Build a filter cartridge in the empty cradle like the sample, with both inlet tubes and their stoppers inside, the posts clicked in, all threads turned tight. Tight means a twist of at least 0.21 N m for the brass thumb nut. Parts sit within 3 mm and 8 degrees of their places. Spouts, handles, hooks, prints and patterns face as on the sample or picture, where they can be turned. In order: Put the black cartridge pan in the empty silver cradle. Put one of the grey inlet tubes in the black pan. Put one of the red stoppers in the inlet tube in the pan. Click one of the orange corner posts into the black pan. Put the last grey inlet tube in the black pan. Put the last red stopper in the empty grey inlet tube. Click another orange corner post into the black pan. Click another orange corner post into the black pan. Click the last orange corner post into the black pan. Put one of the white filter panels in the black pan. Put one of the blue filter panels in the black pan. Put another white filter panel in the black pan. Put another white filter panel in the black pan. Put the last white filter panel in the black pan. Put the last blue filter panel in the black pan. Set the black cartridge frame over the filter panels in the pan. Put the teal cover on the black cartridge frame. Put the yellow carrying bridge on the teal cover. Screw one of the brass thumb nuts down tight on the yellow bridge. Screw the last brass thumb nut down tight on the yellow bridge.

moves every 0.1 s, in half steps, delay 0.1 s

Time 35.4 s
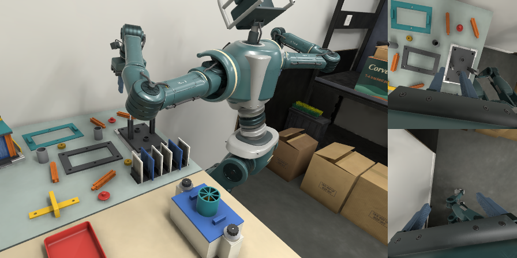C529 R621601613500600501589500454110e672565561 L448590481488598516580500560036e476566406

L445476507487500490500
L442516508486500492500
L450552505486500492500
L463572504488500493500
L478572501490500494500
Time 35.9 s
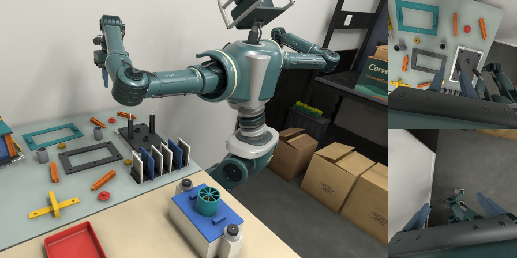C529 R621601613500600501589500454110e672565561 L434596483497600504580500560036e467565415

L488562500493500496500
L496542500497500498500
L498526499497500498500
hold
L500504500
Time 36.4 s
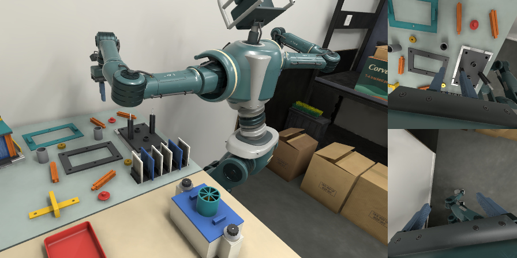C529 R621601613500600501589500454110e672565561 L433607483500600500580500560036e466566416

hold
hold
hold
B498496504
B496490512
B494482521
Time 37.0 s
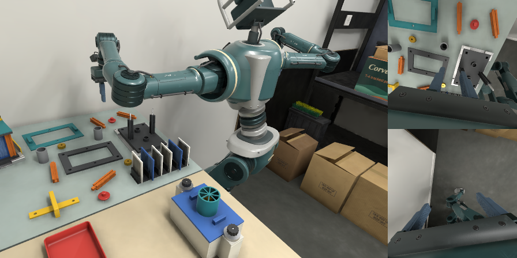C529 R621601614500600501589500455110e673565564 L434607482500600500580500561036e469566416

B492475529
B491471534
B491469538
B490468539
B490468537
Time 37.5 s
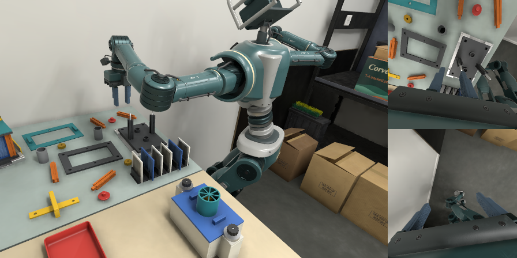C529 R620601627500600501594500465110e677564581 L448607476500600500573500569036e489566414

B491471534
B493475530
B494482522
B496489514
hold
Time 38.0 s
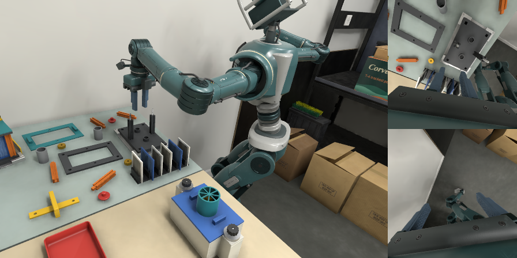C529 R617601642500600501597500477110e679564605 L465607471500600500563500577036e515566414

hold
hold
hold
hold
hold
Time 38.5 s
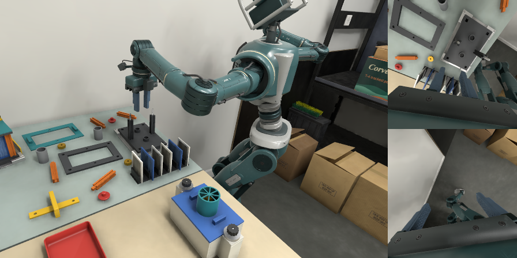C529 R617601642500600501597500477110e679564605 L466607470500600500563500578036e514566414

hold
L484500504500494500500
L466502510500486500500
L449508516500478500500
L435514520500474500518
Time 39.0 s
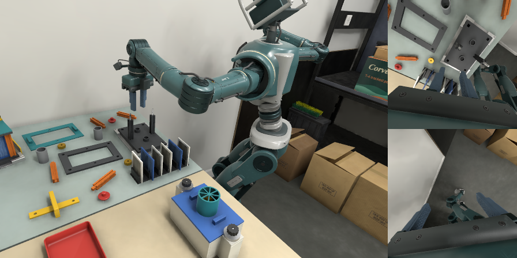C529 R617601642500600501597501477110e679565605 L459608472500600500555500584036e510566417

L427522522500470500500
L423530524500468500500
L423536524500468500500
L423538524501468503500
L424542522501466503500
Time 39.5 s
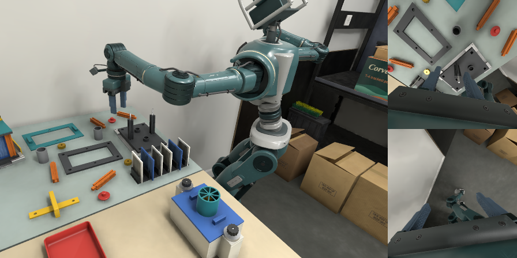C529 R617601642500600501597500477110e679565605 L438616478501600500528500596054e497568431

L427544522499466502500
L433548519499468502500
L440550518501472503500
L452548514502476501500
L464544509500478500500
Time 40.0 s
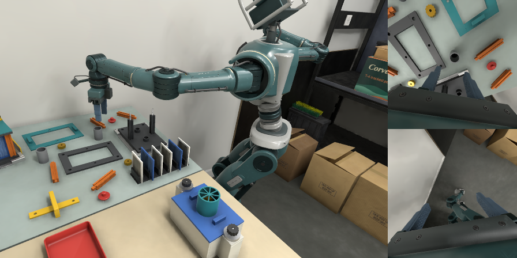C529 R617601642500600501597501477110e679565605 L421629484501600500500500600054e488572448

L478532506499484502500
L489520503499490502500
hold
L500502500
L500500500
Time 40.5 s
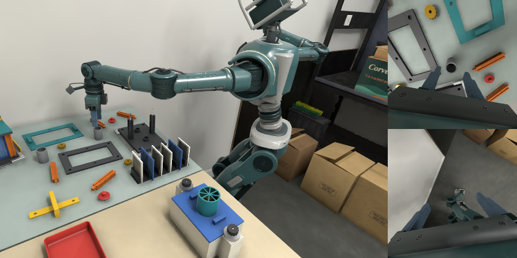C529 R617601642500600501597500477110e679565605 L418634484500600500491500600054e487574452

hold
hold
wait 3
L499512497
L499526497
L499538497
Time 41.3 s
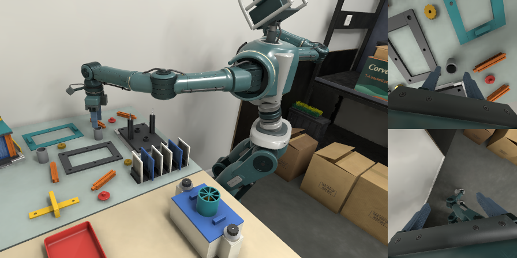C529 R617601642500600501597500477110e679564605 L418635484500600500491500600054e487575452

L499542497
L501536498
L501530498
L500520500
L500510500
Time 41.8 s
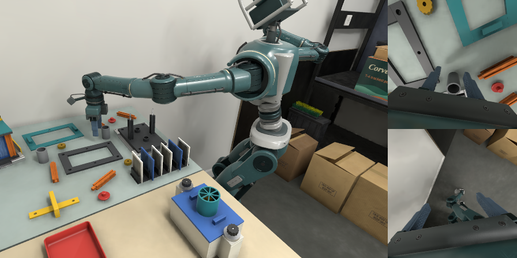C529 R617601642500600501597500477110e679565605 L418645483500600500491500600054e487579454

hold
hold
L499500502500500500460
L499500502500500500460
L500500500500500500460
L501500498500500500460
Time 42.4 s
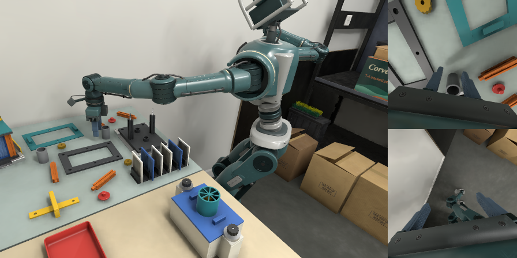C529 R617601642500600501597500477110e679565605 L418646484500600500491500600035e487579454

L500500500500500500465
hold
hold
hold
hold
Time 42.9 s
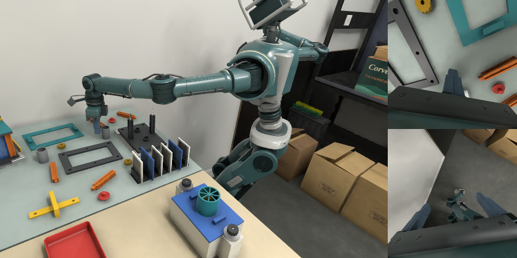C529 R617601642500600501597500477110e679565605 L418646484500600500491500600000e487579454

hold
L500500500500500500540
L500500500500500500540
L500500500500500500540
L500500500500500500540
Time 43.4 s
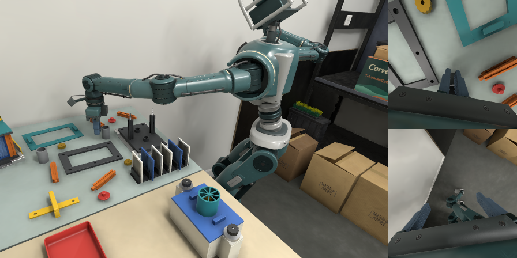C529 R617601642500600501597500477110e679565605 L418646484500600500491500600020e487579454

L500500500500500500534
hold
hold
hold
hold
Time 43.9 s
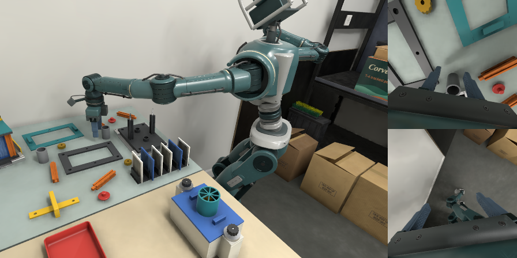C529 R617601642500600501597500477110e679565605 L418646484500600500491500600054e487579454

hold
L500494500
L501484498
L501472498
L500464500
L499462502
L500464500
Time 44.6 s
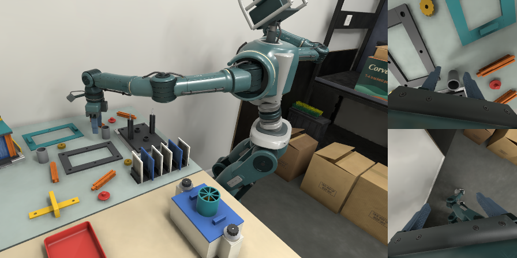C529 R617601642500600501597500477110e679564605 L418639484500600500491500600054e487576453

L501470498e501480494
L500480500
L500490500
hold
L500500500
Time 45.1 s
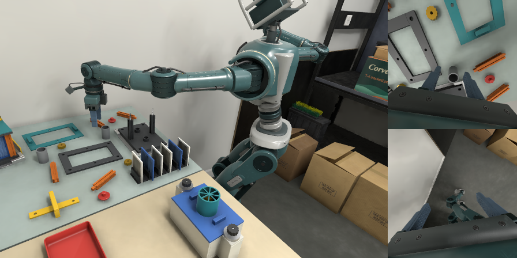C529 R617601642500600501597500477110e679564605 L418633483500600500491500600054e487573452

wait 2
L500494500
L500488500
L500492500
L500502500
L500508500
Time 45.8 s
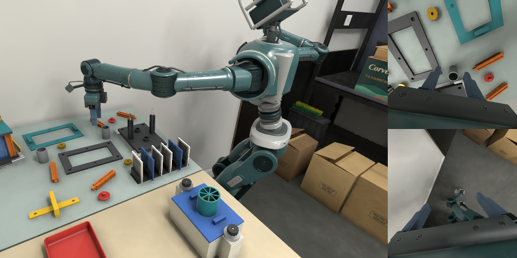C529 R617601642500600501597500477110e679564605 L418632484500600500491500600054e487573452

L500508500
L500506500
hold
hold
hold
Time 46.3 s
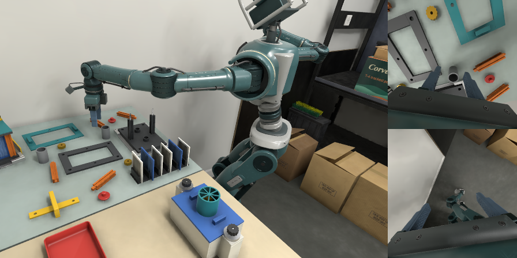C529 R617601642500600501597500477110e679564605 L418633484500600500491500600054e487573452

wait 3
L507492504
L517486507
L526490511
L530500513
L524508510
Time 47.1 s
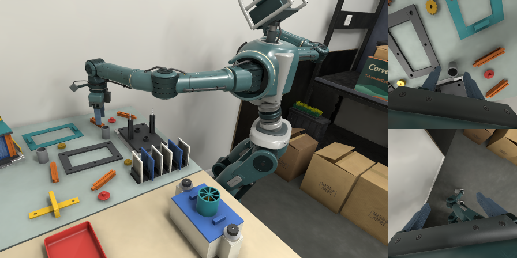C529 R617601642500600501597500477110e679564605 L423632486500600500491500600054e488572448

L515512506
L507508504
hold
hold
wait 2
L498500499
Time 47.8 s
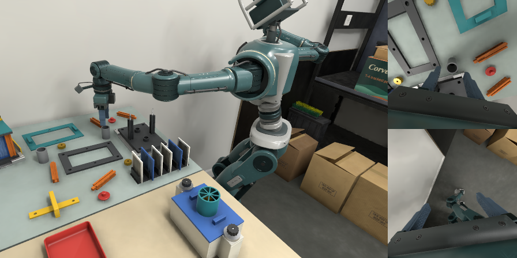C529 R617601642500600501597500477110e679564605 L425633487500600500491500600054e489573446

hold
hold
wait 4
L500514500
L500528500
L500538500
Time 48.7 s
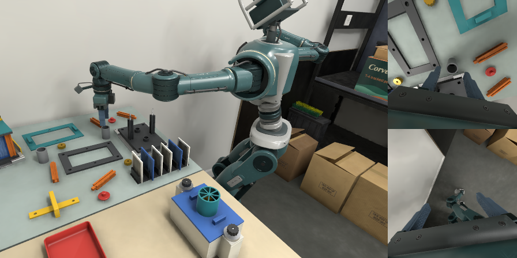C529 R617601642500600501597500477110e679564605 L425635487500600500491500600054e489574447

L500542500
L500538500
L500530500
L500520500
L500510500
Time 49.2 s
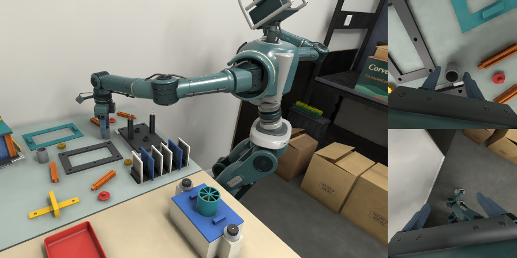C529 R617601642500600501597500477110e679564605 L425645487501600500491500600054e489578448

L500504500
hold
L500500500502500501460
L500500500502500501460
L501500498500500500460
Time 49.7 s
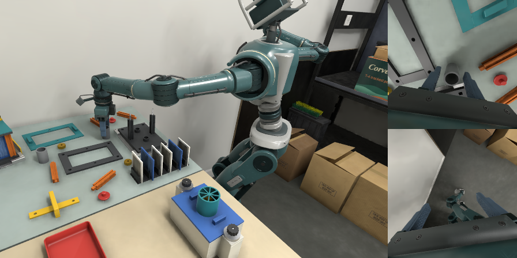C529 R617601642500600501597500477110e679564605 L425646487500600500491500600047e489578447

L502500501500500500460
L500500500500500500466
hold
hold
hold
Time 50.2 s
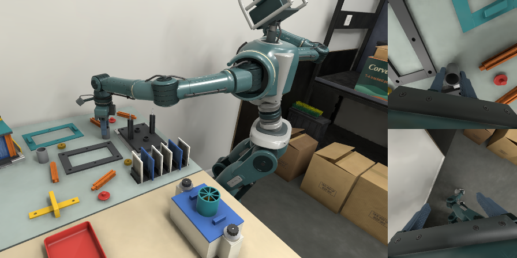C529 R617601642500600501597500477110e679564605 L425646487500600500491500600033e489578447

L503486502500496500500
L508472502500492500500
L522458506500484500500
L537450512500474500500
L557456517500468500500
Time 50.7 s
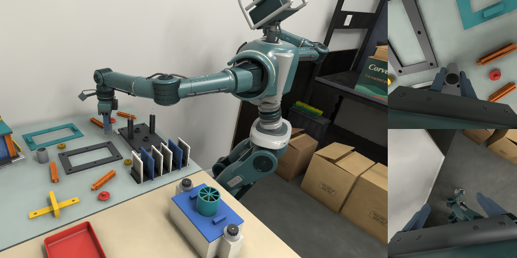C529 R617601642500600501597500477110e679564605 L430637488500600500479500598033e491575443

L571466521500464500500
L579480523501464498500
L579492523501466498500
L573504522499468497500
L561512519499472497500
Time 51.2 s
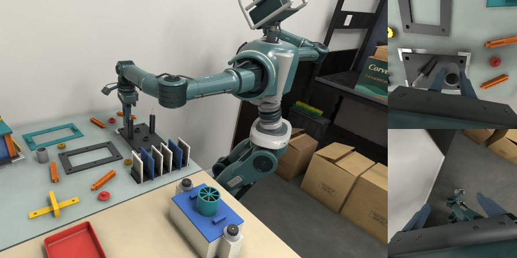C529 R617601642500600501597500477110e679564605 L448632494499600500451500587033e495573435

L543512514501480498500
L524508507500488500500e504496493
L511504504
L503502502
hold
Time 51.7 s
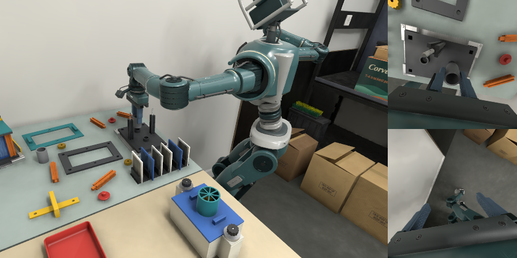C529 R617601642500600501597500477110e679565605 L457635496500600500440500580033e497573432

hold
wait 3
L499504497
L499508497502500501500
L499508497
L501508498
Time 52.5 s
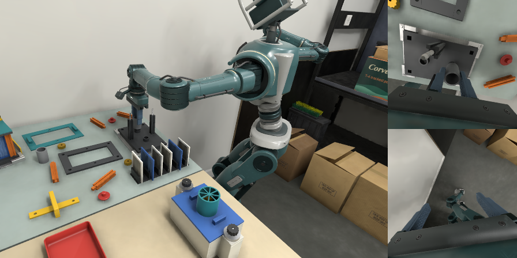C529 R617601642500600501597500477110e679565605 L457636496500600500440499580033e497574432

L500508500
L500508500
L500508500
L500506500
L500504500
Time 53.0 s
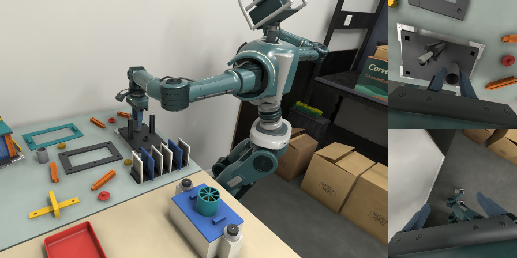C529 R617601642500600501597501477110e679565605 L457638496500600500440500580033e497574432

L500504500
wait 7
L502502501
L501502503
L499502502
hold
L497502501
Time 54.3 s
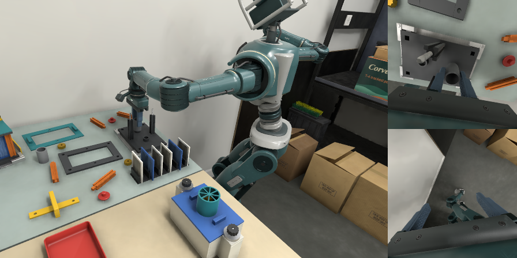C529 R617601642500600501597501477110e679565605 L457638496500600500440500580033e497574432

L498502499
hold
hold
L501502498
hold
L500504500
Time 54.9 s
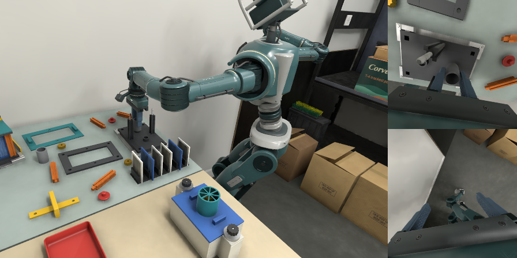C529 R617601642500600501597500477110e679565605 L457638496500600501440499580033e497574432

hold
hold
L500508500
L500512500
L500516500
L500518500
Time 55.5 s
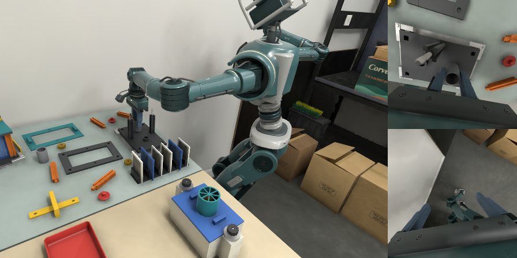C529 R617601642500600501597501477110e679565605 L457639496500600500440499580033e497575432

L500516500
hold
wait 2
L500512500
L500514500
L500518500
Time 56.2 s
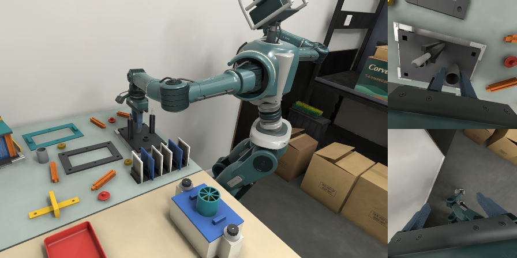C529 R617601642500600501597501477110e679565605 L457640496500600500440499580033e497575432

L500522500
L500526500
L500530500
L500532500
hold
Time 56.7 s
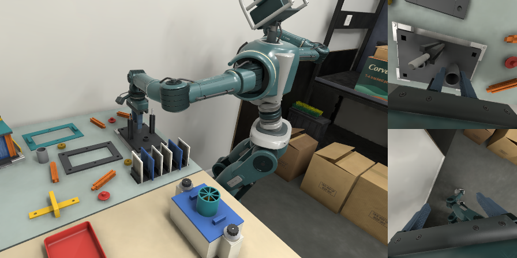C529 R617601642499600501597501477110e679564605 L457641496499600500440499580033e497576432

hold
L501516498
L501504498
L500502500
L500502500500500500513
hold
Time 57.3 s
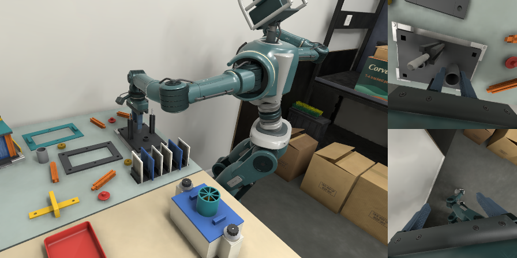C529 R617601642500600501597501477110e679565605 L457641496499600500440500580033e497576432

hold
hold
hold
hold
L500486500
L500470500
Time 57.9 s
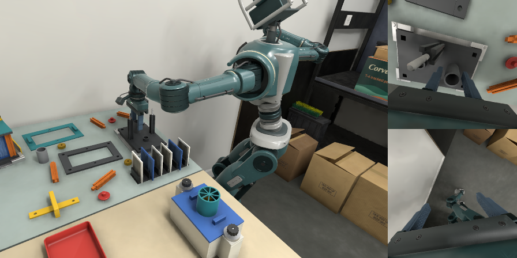C529 R617601642500600501597500477110e679565605 L457640496500600500440500580046e497575432

L499450497
L500436496498500499486
L500424488
L497416477500500500500
L497416461
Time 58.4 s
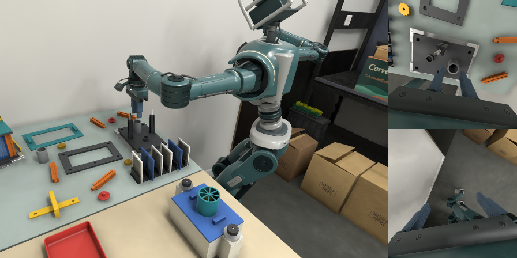C529 R617601642500600501597500477110e679565605 L456624494500600500440500580032e498571431

L497426447
L493444429e529482466
L492462416500502500500e538484460
L492480407
L492494403
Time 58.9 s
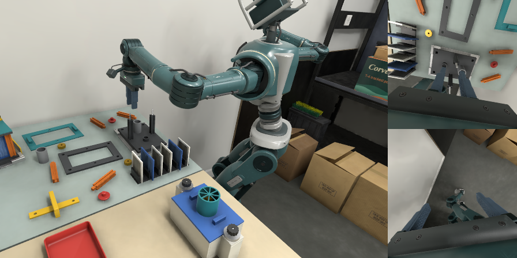C529 R617601642500600501597500477110e679565605 L455608473499600500441499581032e508566419

L493508401498500499500
L491518404
L491526404
L493532405
L492536407500502500500
